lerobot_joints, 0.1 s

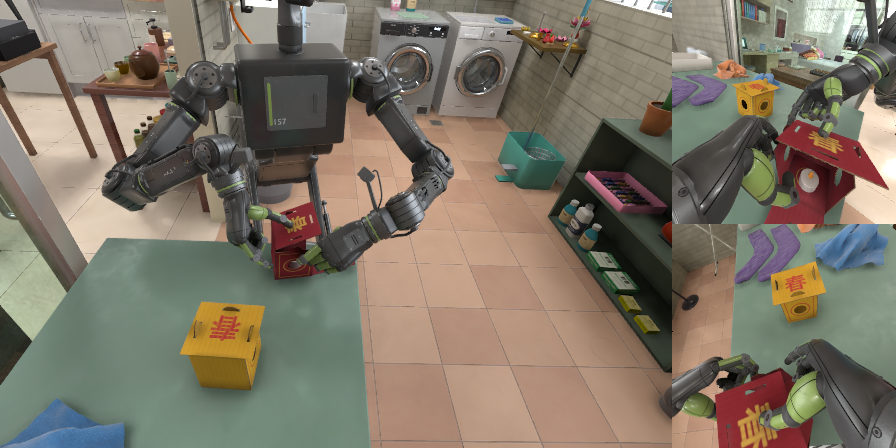R joints 43 42 -37 126 50 -90 116, 466 -113 106, 13 74 -65, 72 -53 -45, 56, tips 20 -3 124, 15 92 125, 6 43 74, -10 40 66, -21 39 60. L joints 56 23 -54 82 101 -61 1, 475 -48 80, -48 -53 -70, -65 75 -12, 28, tips 16 -17 107, 16 -77 108, 6 -44 74, -10 -40 66, -21 -39 60. Torso joints 333. Base. Camera 1010 -164 619, -73 24 -64, 26 96 6
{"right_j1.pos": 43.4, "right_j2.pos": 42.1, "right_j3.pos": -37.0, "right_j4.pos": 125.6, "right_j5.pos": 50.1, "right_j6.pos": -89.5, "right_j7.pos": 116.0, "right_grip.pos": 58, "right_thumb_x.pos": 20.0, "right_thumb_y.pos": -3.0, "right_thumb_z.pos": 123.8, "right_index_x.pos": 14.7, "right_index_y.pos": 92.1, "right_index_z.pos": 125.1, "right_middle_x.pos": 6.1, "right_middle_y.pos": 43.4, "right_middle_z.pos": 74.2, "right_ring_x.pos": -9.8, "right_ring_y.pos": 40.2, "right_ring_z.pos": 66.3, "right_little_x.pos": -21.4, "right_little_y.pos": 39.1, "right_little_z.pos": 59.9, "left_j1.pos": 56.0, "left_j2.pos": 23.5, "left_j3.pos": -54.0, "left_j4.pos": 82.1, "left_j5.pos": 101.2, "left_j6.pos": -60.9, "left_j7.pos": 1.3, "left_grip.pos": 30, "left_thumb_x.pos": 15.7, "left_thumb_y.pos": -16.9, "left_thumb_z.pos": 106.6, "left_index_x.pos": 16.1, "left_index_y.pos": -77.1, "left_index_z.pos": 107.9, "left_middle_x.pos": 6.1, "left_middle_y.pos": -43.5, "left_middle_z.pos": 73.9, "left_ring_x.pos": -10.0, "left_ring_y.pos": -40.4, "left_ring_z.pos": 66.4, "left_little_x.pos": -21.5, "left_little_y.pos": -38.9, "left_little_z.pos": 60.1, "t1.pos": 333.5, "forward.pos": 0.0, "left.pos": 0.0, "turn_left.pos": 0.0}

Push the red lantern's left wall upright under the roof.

{"right_j1.pos": 43.2, "right_j2.pos": 41.8, "right_j3.pos": -37.9, "right_j4.pos": 125.6, "right_j5.pos": 48.7, "right_j6.pos": -89.7, "right_j7.pos": 116.0, "right_grip.pos": 42, "right_thumb_x.pos": 10.3, "right_thumb_y.pos": 6.3, "right_thumb_z.pos": 123.7, "right_index_x.pos": 14.7, "right_index_y.pos": 92.3, "right_index_z.pos": 125.1, "right_middle_x.pos": 6.1, "right_middle_y.pos": 43.4, "right_middle_z.pos": 74.3, "right_ring_x.pos": -9.9, "right_ring_y.pos": 40.3, "right_ring_z.pos": 66.4, "right_little_x.pos": -21.1, "right_little_y.pos": 39.1, "right_little_z.pos": 59.1, "left_j1.pos": 56.1, "left_j2.pos": 23.4, "left_j3.pos": -54.0, "left_j4.pos": 81.9, "left_j5.pos": 101.3, "left_j6.pos": -61.0, "left_j7.pos": 1.2, "left_grip.pos": 29, "left_thumb_x.pos": 15.6, "left_thumb_y.pos": -16.8, "left_thumb_z.pos": 106.4, "left_index_x.pos": 16.1, "left_index_y.pos": -77.3, "left_index_z.pos": 107.5, "left_middle_x.pos": 6.1, "left_middle_y.pos": -43.5, "left_middle_z.pos": 74.4, "left_ring_x.pos": -10.1, "left_ring_y.pos": -40.4, "left_ring_z.pos": 66.5, "left_little_x.pos": -20.6, "left_little_y.pos": -38.9, "left_little_z.pos": 59.6, "t1.pos": 333.2, "forward.pos": 0.1, "left.pos": 0.1, "turn_left.pos": 0.0}
